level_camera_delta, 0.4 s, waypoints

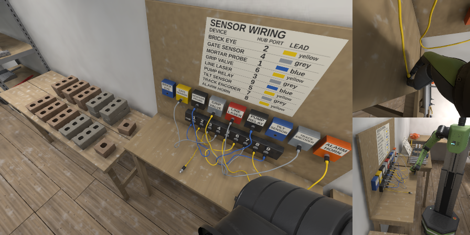R 426 791 141, 36 72 -59, 87 -2 50, 1, tips 14 36 124, 16 60 126, 6 44 70, -10 40 62. Base. Head -34 46. Camera 1625, 0 72 70, 100 0 0

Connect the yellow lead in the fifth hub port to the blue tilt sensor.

R499479500501498497499t502512497i502485495m500500495r500501496 B500500500
